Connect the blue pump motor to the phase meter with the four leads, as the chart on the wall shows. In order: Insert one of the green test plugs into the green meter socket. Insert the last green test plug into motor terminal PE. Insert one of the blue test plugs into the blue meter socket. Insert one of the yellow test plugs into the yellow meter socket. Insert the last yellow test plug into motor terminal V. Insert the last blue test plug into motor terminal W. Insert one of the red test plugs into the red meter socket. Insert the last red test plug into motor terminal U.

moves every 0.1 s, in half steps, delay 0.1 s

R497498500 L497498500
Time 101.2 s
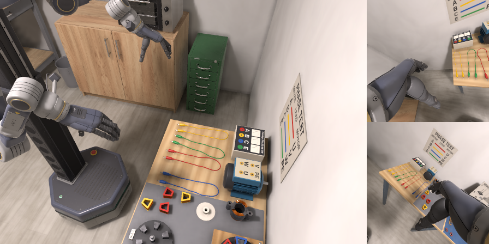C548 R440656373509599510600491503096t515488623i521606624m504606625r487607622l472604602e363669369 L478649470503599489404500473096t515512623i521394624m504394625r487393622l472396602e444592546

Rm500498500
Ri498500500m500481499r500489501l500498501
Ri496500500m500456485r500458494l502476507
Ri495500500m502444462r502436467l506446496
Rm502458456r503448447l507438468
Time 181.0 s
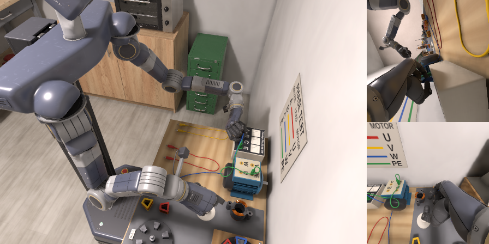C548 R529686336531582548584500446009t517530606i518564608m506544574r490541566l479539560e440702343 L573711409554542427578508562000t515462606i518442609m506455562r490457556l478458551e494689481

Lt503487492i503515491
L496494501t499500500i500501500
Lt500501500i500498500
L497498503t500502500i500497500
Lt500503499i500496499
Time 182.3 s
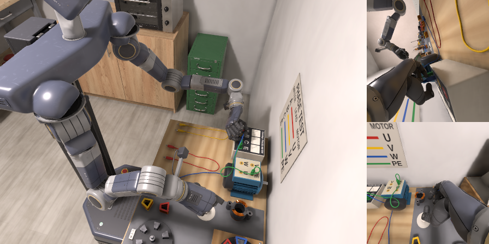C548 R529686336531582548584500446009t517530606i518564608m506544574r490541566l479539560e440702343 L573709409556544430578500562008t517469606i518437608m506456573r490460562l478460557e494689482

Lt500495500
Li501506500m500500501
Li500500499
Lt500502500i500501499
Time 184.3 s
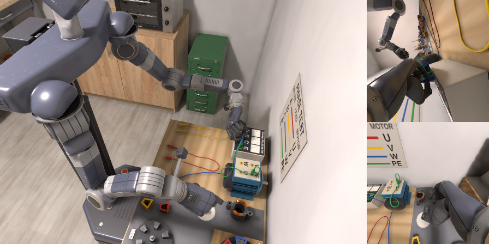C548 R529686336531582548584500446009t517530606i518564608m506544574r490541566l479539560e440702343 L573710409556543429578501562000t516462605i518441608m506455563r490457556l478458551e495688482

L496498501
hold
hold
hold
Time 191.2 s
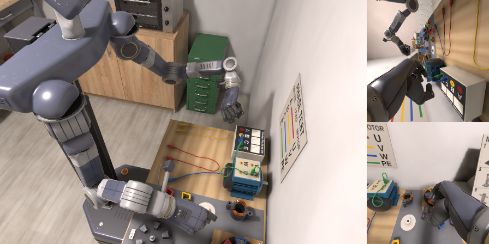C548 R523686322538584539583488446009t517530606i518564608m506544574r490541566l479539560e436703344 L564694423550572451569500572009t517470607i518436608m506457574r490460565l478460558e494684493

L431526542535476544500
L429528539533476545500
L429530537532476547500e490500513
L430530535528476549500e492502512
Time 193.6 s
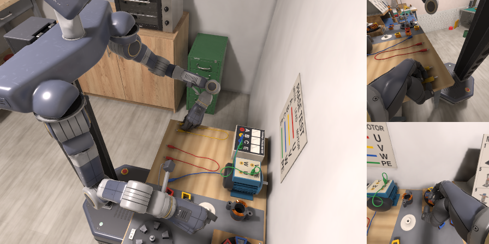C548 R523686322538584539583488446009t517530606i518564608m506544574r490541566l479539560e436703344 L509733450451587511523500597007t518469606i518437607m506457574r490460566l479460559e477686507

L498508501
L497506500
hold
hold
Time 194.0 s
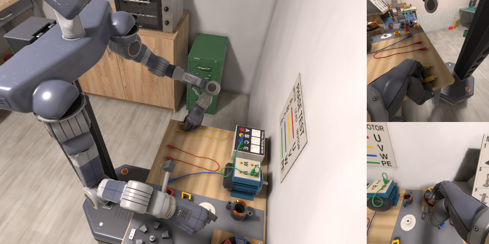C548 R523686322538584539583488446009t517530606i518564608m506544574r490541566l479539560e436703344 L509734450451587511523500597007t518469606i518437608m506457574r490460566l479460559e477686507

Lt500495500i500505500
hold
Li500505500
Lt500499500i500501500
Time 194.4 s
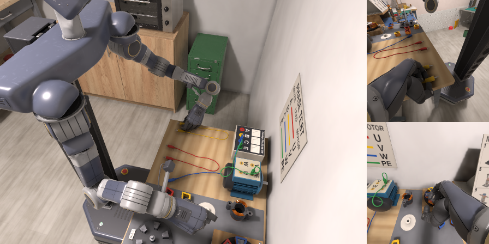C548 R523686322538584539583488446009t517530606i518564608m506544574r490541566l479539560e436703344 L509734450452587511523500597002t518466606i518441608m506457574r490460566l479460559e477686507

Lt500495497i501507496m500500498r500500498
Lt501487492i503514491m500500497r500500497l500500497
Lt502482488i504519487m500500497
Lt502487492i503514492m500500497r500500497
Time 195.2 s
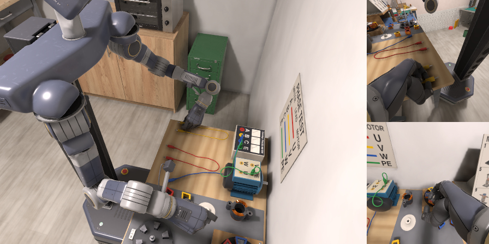C548 R523686322538584539583488446009t517530606i518564608m506544574r490541566l479539560e436703344 L509733450452587511523500597000t518465606i519443608m506456568r490460561l479459555e477686507

L499468498
L499464498m500500497r500499497l500500498e511486509
L497470500500502500500e511488509
hold
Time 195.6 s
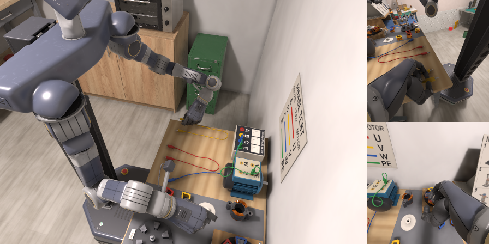C548 R523686322538584539583488446009t517530606i518564608m506544574r490541566l479539560e436703344 L509726450452587512523500597000t518465606i520443608m506456565r491459557l479459552e478684509

Lm500499498r499499499l500499499
hold
hold
Lr500499499
hold
L499500498
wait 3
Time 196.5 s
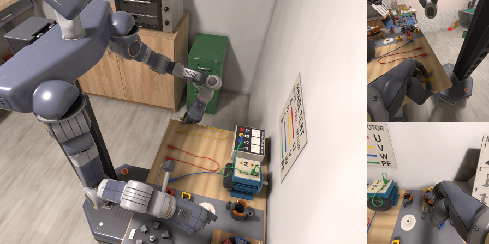C548 R523686322538584539583488446009t517530606i518564608m506544574r490541566l479539560e436703344 L509726450452587512523500597000t518465606i520443608m506455563r490458556l478458551e478684509

L502476499499502496500e510484512
L510452497497504490500e521466524
L529432491492510475500e528462521
L547418481486516459500e533466511
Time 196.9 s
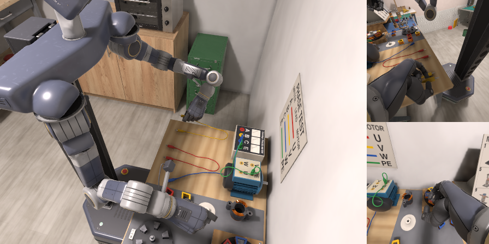C548 R523686322538584539583488446009t517530606i518564608m506544574r490541566l479539560e436703344 L512717449461591511527500596000t518465606i520443608m506455563r490458556l478458551e482679513

L556420476482520450500e532470507
L560430475479522450500t502490494i501510494r500499500e528476502
L563440476474522451500t502487493i501512493e521482498
L565448474472520451500t502485491i501514491e516490497
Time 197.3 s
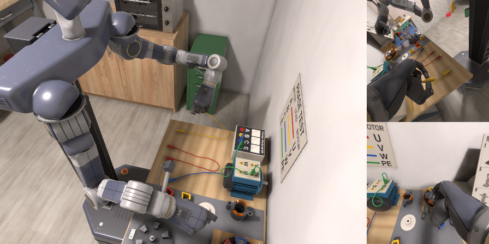C548 R523686322538584539583488446009t517530606i518564608m506544574r490541566l479539560e436703344 L528701443498600498543502590000t518465606i521443608m506455563r490457556l478458551e488673513

L567456475472520451500t502483490i501516489
L569460473470520452500t503485492i501514491
L572468471467520455500t502490495i500511494m500499499r500499499l500500499
L574474469465520456500t502491495i501509495
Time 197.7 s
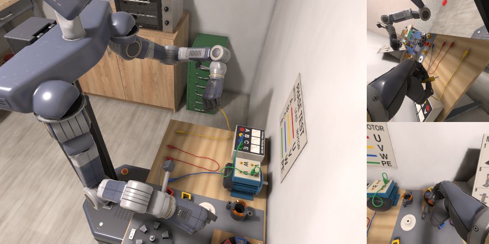C548 R523686322538584539583488446009t517530606i518564608m506544574r490541566l479539560e436703344 L545692436531591473558505582000t519464606i518443607m506455562r490457556l478458551e490674511

L575480468463520456500
L575488465461518457500t501492496i502508496r499500500
L577498464461518460500t501490494i502510494m500500501
L574508461459518461500t501488493i502512493
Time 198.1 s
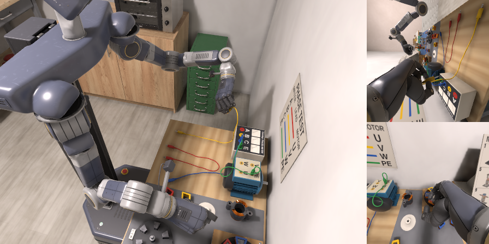C548 R523686322538584539583488446009t517530606i518564608m506544574r490541566l479539560e436703344 L563689427550566443571507570001t519464606i519443608m506454562r490456555l478458550e493679503

L563534457464516467500t501490494i501510494
L546560459472512476500t502488493i502512493
L527562470484506487500t502486492i502514491
L510550484i503513492
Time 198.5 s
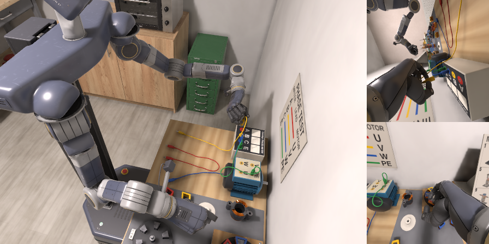C548 R523686322537584539583488446009t517530606i518564608m506544574r490541566l479539560e436703344 L574699418553543427578509562001t519464606i519443608m506454563r489456555l478458550e497682492

L500526494t501489494i502511494e500500494
L497508500t501492496i502508496m500500499e501496502
Li502508496
hold
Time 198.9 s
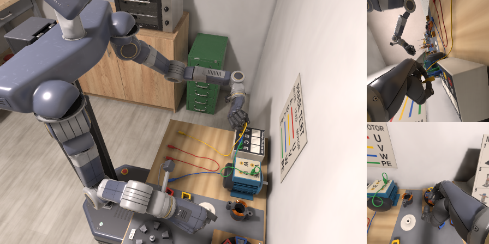C548 R523686322538584539583488446009t517530606i518564608m506544574r490541566l479539560e436703344 L574702417554542427578508562001t519465606i520443608m506454562r489456555l478458550e497682491

hold
hold
hold
L497496500
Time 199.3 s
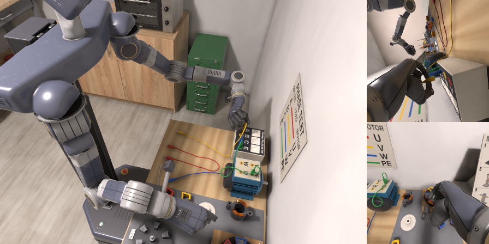C548 R523686322538584539583488446009t517530606i518564608m506544574r490541566l479539560e436703344 L575702417554543427578508562001t519465606i520443608m506454562r489456555l478458550e497682491

hold
hold
hold
L500510500502500496500
L500522500502500493500
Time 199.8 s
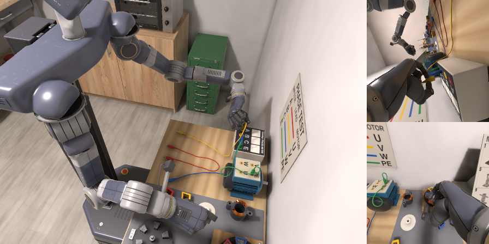C548 R523686322538584539583488446009t517530606i518564608m506544574r490541566l479539560e436703344 L575702417554542427578508562001t519465606i520443608m506454562r489456555l478458550e497682491

L499520498
L499512498
L497506500
L497504500
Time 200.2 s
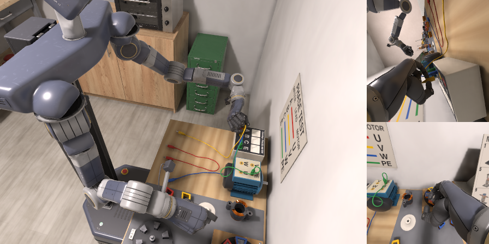C548 R523686322538584539583488446009t517530606i518564608m506544574r490541566l479539560e436703344 L575706417555542427578505562001t519465606i520443608m506454562r489456555l478458550e497683490

L497504503
hold
L497500503
L497500503
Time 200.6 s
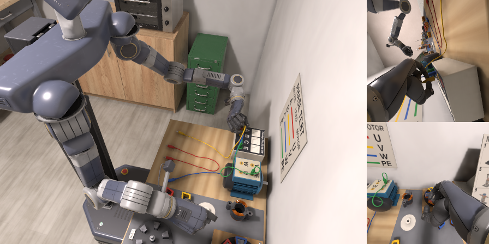C548 R523686322538584539583488446009t517530606i518564608m506544574r490541566l479539560e436703344 L575707417555542427578505562001t519465606i520443608m506454562r489456555l478458550e496684490

hold
L498500501
hold
hold
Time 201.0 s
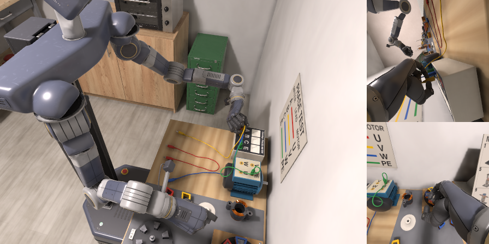C548 R523686322538584539583488446009t517530606i518564608m506544574r490541566l479539560e436703344 L575707417555542427578505562001t519464606i520443608m506454562r489456555l478458550e496684490

hold
hold
L498500501
hold
hold
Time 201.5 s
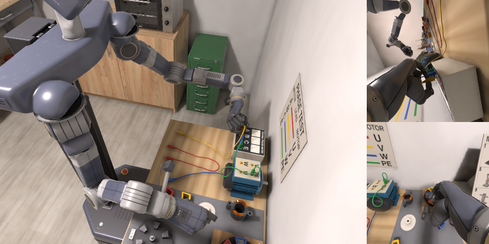C548 R523686322538584539583488446009t517530606i518564608m506544574r490541566l479539560e436703344 L575707417555542427578505562001t519464606i520443608m506454562r489456555l478458550e496684490

L498502501t501491496i501510494m500500501
L500504503t501490495i501511493
L500506503t502488494i502512492
L500508503t502485492i503514491
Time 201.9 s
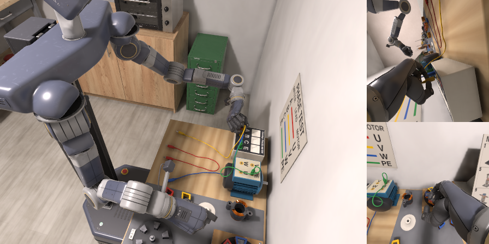C548 R523686322538584539583488446009t517530606i518564608m506544574r490541566l479539560e436703344 L575708417555541427578505562001t519464606i518443608m506454563r489456555l478458550e496684490

L500512503t503483490i504516489
L500514503t503481488i505519487
L501516504t503479486i505521484
L502520506t504477484i506523482
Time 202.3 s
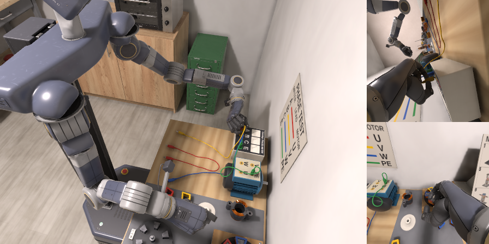C548 R523686321538584539583488446009t517530606i518564608m506544574r490541566l479539560e436703344 L575709417555541427578505562000t518464605i518443608m506454563r489456555l478458550e497684489

L504522507
L504522507
L505522509
L505522509
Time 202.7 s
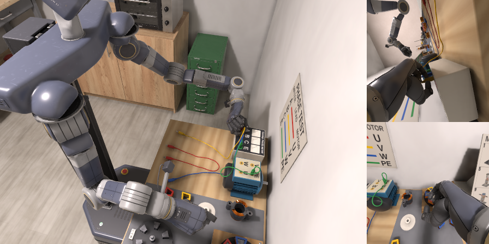C548 R523686321538584539583488446009t517530606i518564608m506544574r490541566l479539560e436703344 L575711417555541427578505562000t517463605i518442608m506454563r489456555l478458550e497683489

L503522510
Lt504478484
L499516508
L495510507
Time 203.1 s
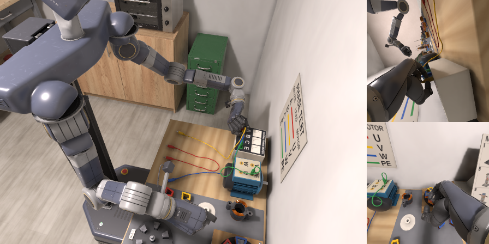C548 R523686321538584539583488446009t517530606i518564608m506544574r490541566l479539560e436703344 L576711417555541427578505562000t516463605i518442608m506454563r489456555l478458550e498683488

L491504505
L487498503
L487496503
hold
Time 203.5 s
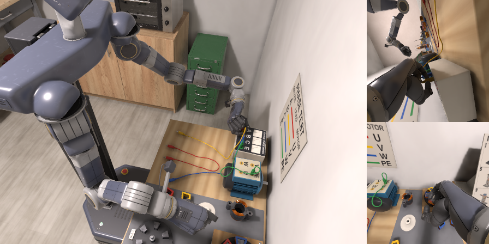C548 R524686322537584539583488446009t517530606i518564608m506544574r490541566l479539560e436703344 L576711417555542428578505562000t517464606i518443608m506454563r489456555l478458550e496684489

hold
Lt505477482
Lt503481487i504518487
Lt501493496i501507496
Lt500501500i500499500
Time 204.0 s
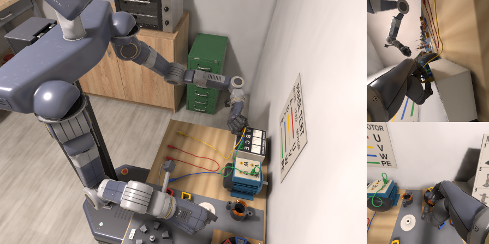C548 R523686322538584539583488446009t517530606i518564608m506544574r490541566l479539560e436703344 L576710417555542428578505562000t517464606i518443609m506454563r489456555l478458550e496684489

Lt500502500i500498500
Lt500503500i500496500
Lt500504500i499495500
Lt500506500i499494499m500501505r500502504l501502502
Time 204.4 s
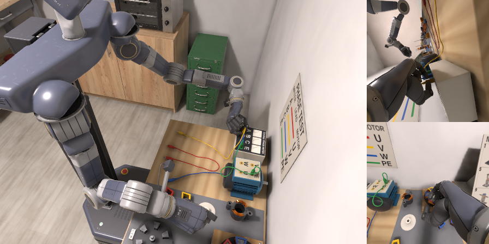C548 R523686322538584539583488446009t517530606i518564608m506544574r490541566l479539560e436703344 L575710418555542428578505562005t517467607i518439609m506454563r489456555l478458550e496684489

Lt501503500m500502507r501503506l501502505
Li500498500m500502507r501504505
Lm500500506r500501505l500501506
Lm500500505r500500504
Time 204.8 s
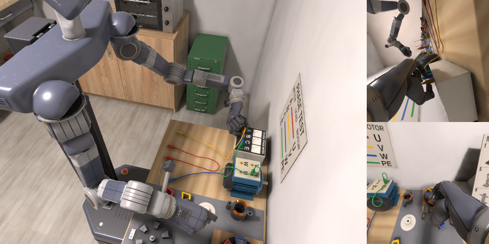C548 R523686322538584539583488446009t517530606i518564608m506544574r490541566l479539560e436703344 L575710417555542427578505562009t517470607i518435608m506457571r490460562l478461556e496684489

Li500501500l500500504
L498500501r500500502
Lr500500502l501500501
L494498502
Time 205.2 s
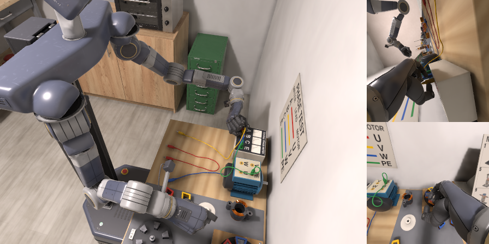C548 R523686322538584539583488446009t517530606i518564608m506544574r490541566l479539560e436703344 L575711418555542427578505562009t517470607i518436608m506457574r490460565l478461559e496684489

L484488516e489500517
L473476530504500502500
L464446535512498508500
L458424530520496517500
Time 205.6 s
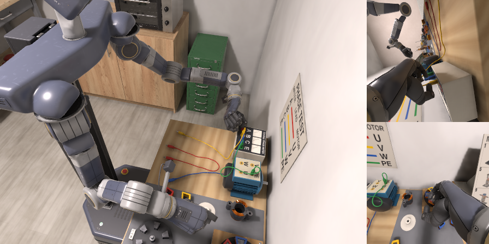C548 R523686322538584539583488446009t517530606i518564608m506544574r490541566l479539560e436703344 L570705423554546430578505563009t517470607i518436608m506457574r490460566l479461560e492685495

L450438518533494527500
L443464506541492533500e513466537
L438488500542490538500
L436504502542488540500
